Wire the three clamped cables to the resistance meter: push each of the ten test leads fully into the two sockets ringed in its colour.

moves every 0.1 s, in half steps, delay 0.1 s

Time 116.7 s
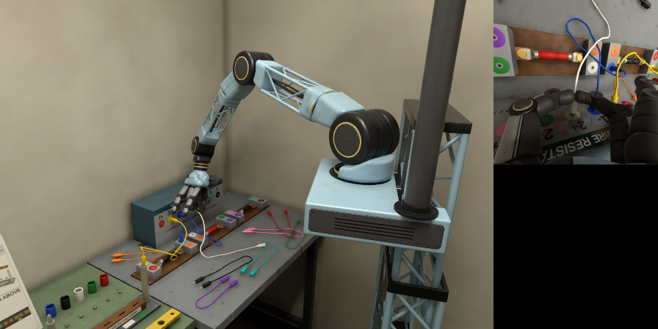C520 R448686628490593465448465422000t500487659i530609669m500507662r470608669e507536595

Rt500515490i500498501m500477484r500498501
Ri500498501m500476483r500498501
Rt500516489m500476482r500498502
hold
Rt500517488i500498501m500474481r500498502
R499498501501498501500
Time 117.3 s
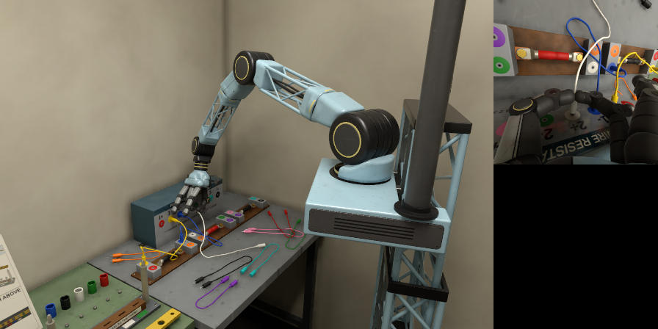C520 R448686628490593465448465422000t500487660i530606670m500507662r470606671e508536595

R496498504508494512500t500518488i500498502m500473480r500498501
R490498507513492520500
R488496508509494516500t500519487i500497501m500472478r500498501
R485494511
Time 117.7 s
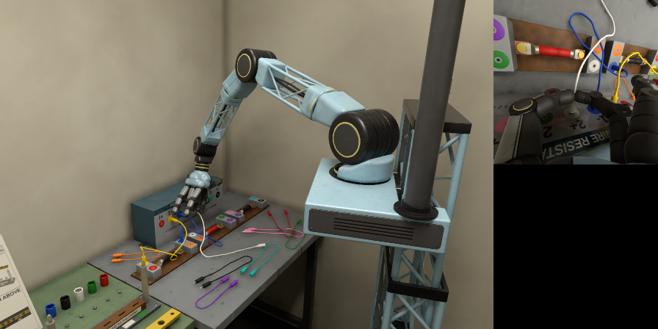C520 R448686629485594469454466418000t500487660i530604672m500507662r470603672e510534597

R481496512t500520486i500498501m500471477r500498501
R481494512t500521485i500499501m500470476r500497501e489504494
R484492512503500503500
Rt500521484i500498501m500468474r500498501
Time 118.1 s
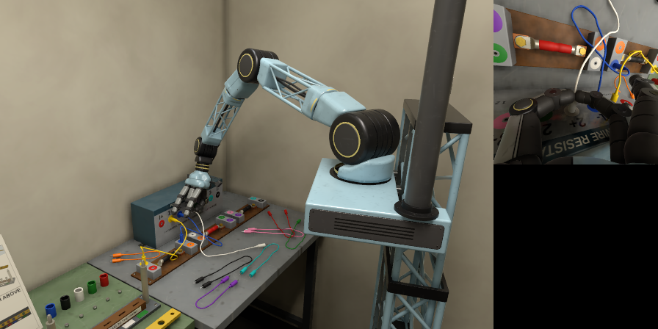C520 R447686630483594470455465418000t500487660i530602673m500507662r470602673e511534597

hold
Rt500522483i500497501m500467473r500498501
hold
Rt500523482i500498501m500466471r500498501
hold
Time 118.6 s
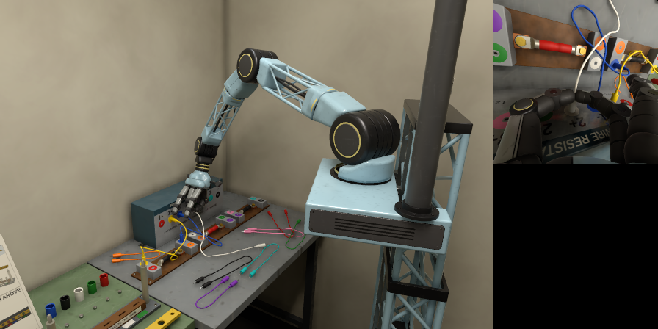C520 R447686630483594470455465418000t500487660i530598675m500507662r470598675e510534597

Rt500524482i500498501m500465470r500498501
R485492511
R491490508
R497488506t500524481i500498501m500464469r500498501
R493488507
R487490509
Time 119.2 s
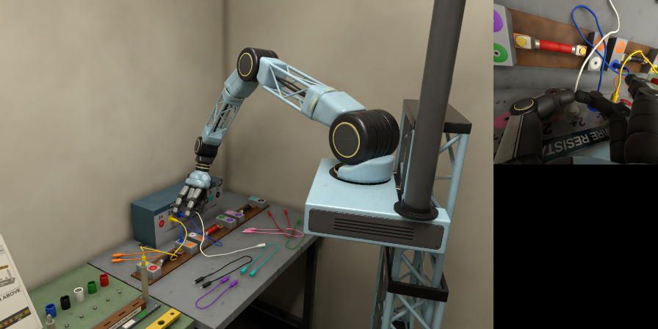C520 R447686630482594470455465417000t500487661i530596676m500507663r470596675e511533597

R484490512
R482490516
R481490515
hold
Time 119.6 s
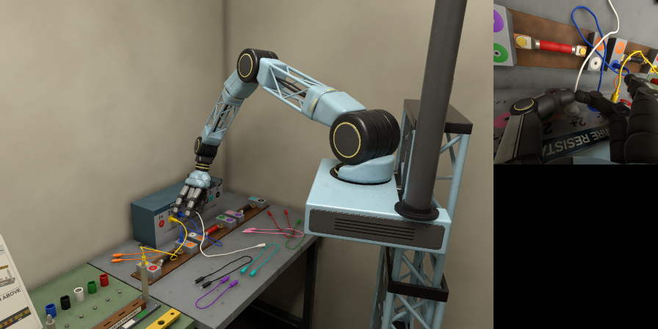C520 R447686630483594470455465418000t500487661i530595676m500507663r470595676e510534597

hold
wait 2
R491490508
R500490503
R501490501t500517486i500508496m500474478r500507496
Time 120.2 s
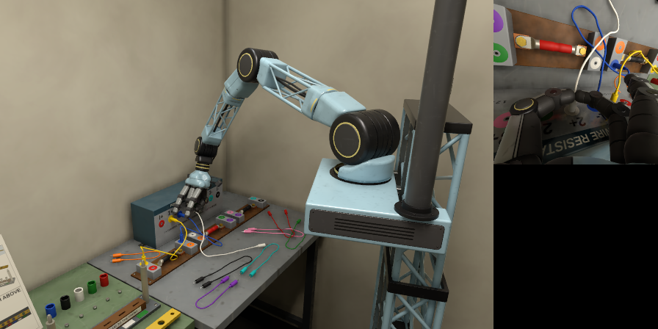C520 R447686630483594470455465417000t500487661i530595676m500507663r470595676e511534597

Rt500502495i500517491m500495491r500519489
Rt500492497i500522487m500511497r500521488
R501492501t500490497i500519487m500514497r500517489
R503492503t500491497i500515489m500516500r500514489
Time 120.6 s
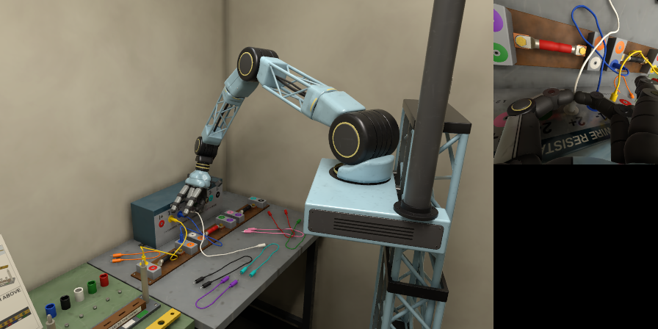C520 R447685630482594470456466417003t500483659i530613667m500510659r470614666e511533597

Rm500508501
R499502499t500498500m500502501
Rt500501501i500502498
R500500497t500501501
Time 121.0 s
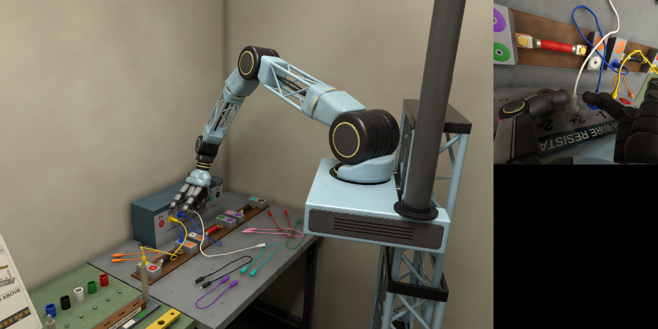C520 R447685630482594471456466417021t500476657i530624658m500521660r470624657e512532597

hold
hold
hold
R509474495
R520448487497502497500
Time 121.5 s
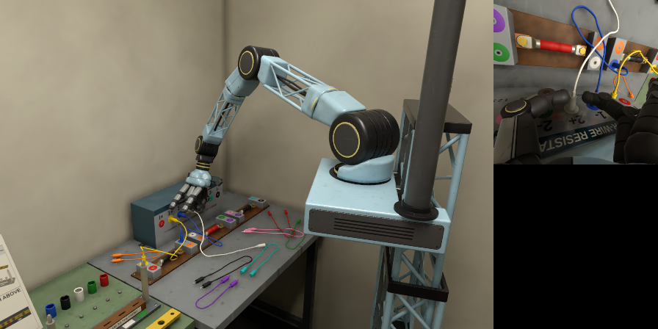C520 R447685630482594471456466417020t500477658i530625657m500520660r470624657e512532597

R546444477491518484500
R568460468483534467500
R575476467481548455500
R578484467484558450500e454482458
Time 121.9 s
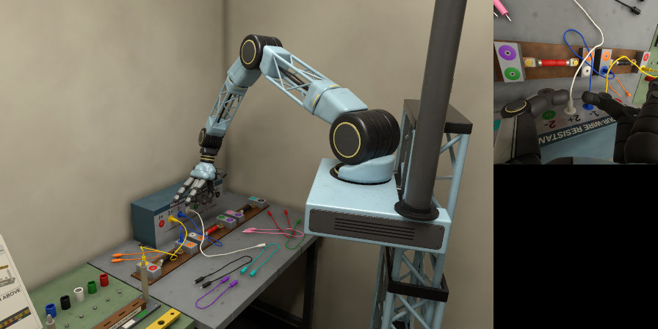C520 R456675625488594467442467426020t500477658i530625657m500520660r470624657e512522593

R578490467491564449500e449484452
R574494468500566449500
R572498470507568451500
R571498468512570451500
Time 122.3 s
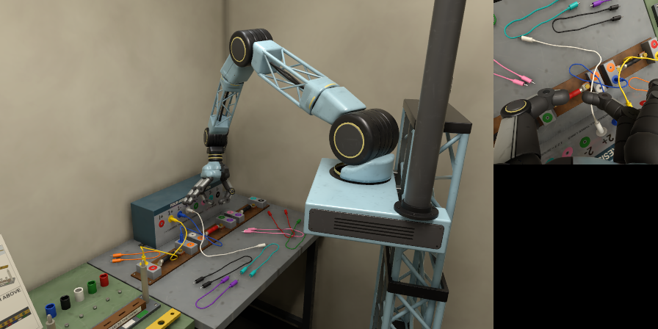C520 R472673618504592462408489463020t500477658i530625657m500520660r470624657e503518584

R571502468519570456500
R568506468525570462500
R570512470529572466500e452488435
R570520470533572470500e449494435
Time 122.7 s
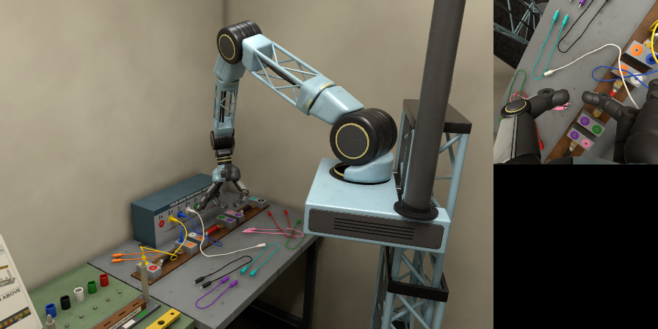C520 R487674612514594468403520515020t500477658i530625657m500520660r470624657e495513572

R564532469537570478500e455498441
R561540469540568485500
R558552472543566491500
R552556474541560498500
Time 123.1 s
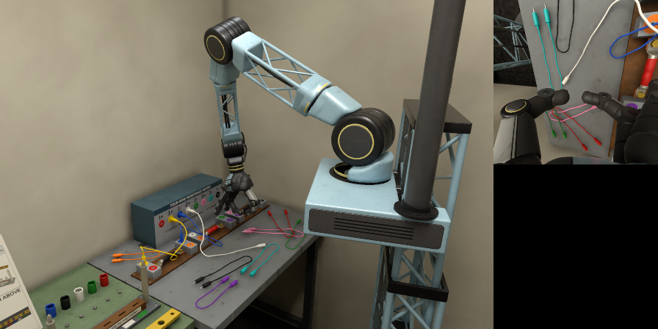C520 R501680606517597484430523567020t500477658i530625657m500520660r470624657e486512561

R541548479533544500500
R529536487522528504500
R519530488518518505500e537498547
R518528490517518507500e556496565
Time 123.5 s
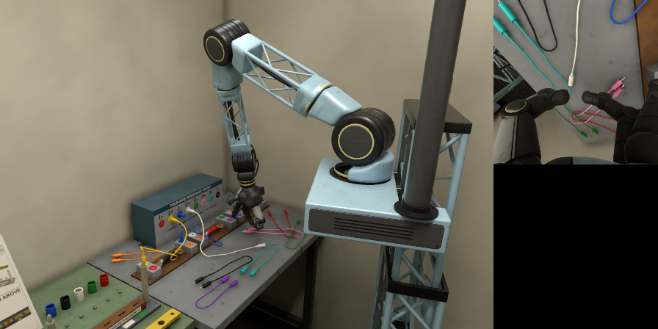C520 R509690602514599502458504590020t500477658i530625657m500520660r470624657e487514564

R515532489512514505500
R512538495508510503500
R504532499
R499514499501502501500
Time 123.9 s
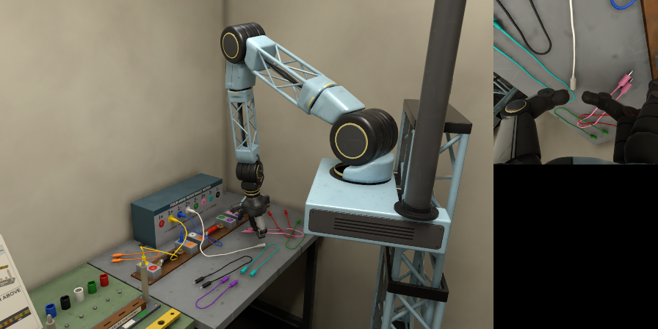C520 R512696601512599510467495594020t500477658i530625657m500520660r470624657e500515579

R496500498501500501500
hold
R501500501
hold
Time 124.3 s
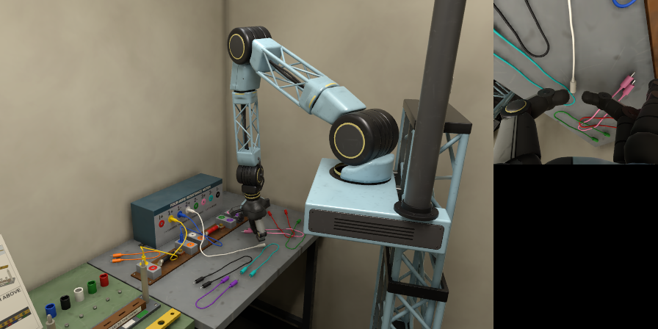C520 R512699601511599511468493595020t500477658i530625657m500520660r470624657e503516583

hold
hold
R494518497500498500500
R489538494500496500500
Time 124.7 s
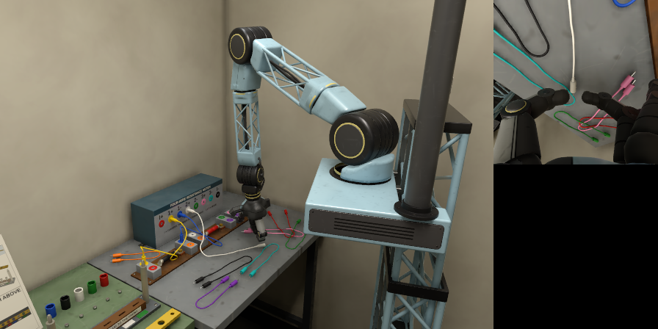C520 R513699601511599511468493595020t500477658i530625657m500520660r470624657e504516583

R490548492500496500500
R493544495
R497536497500498500500
R496528498
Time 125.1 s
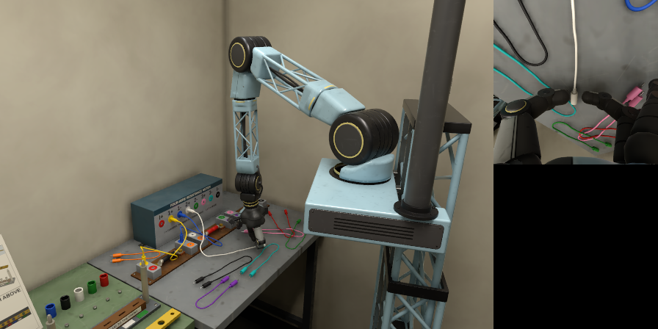C520 R511708600511599511466493594020t500477658i530625657m500520660r470624657e504524588

R499516501
R503504500
hold
Rt500501500m500498500
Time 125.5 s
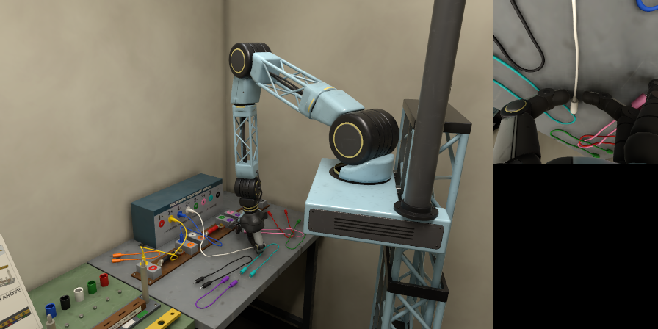C520 R511712600511599511466493594020t500477658i530625657m500520660r470624657e504528590

Rt500505500m500495500
Rm500495500
Rm500495500
Rt500504500m500495500
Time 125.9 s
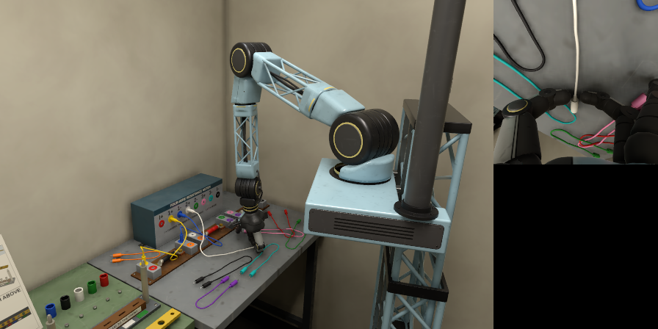C520 R511712600511599511466493594013t500480658i530625657m500517660r470624657e505528590

Rm500495500
Rt500504500m500495500
Rt500504500m500495500
Rt500505500m500495500
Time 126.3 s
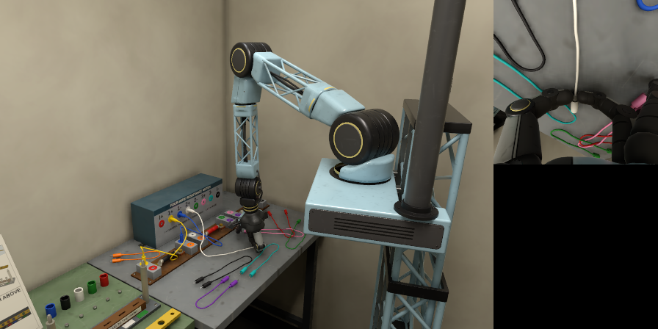C520 R511712600511599511466493594004t500484658i530625657m500511660r470624657e505528590

Rt500505499
Rt500503498i500499501m500494497r500499501
Rt500503497i500497503r500497503
R500500500i500495504m500493496r500496504
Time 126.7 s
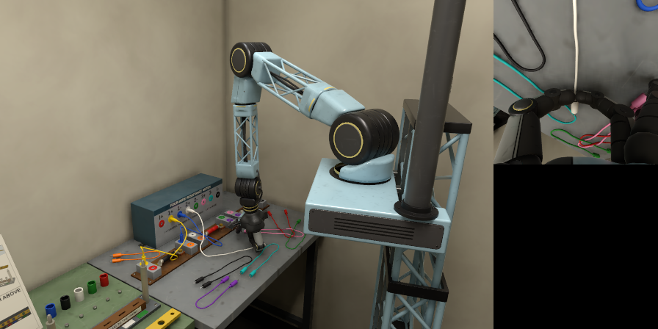C520 R511711600511599511466493594000t500487659i530625657m500509661r470624657e505528590

R500490500t500504498i500495504r500495504
R500478500t500504498i500496503m500493496
R500464500t500505497i500496503m500492495
R499458501m500491495r500497502
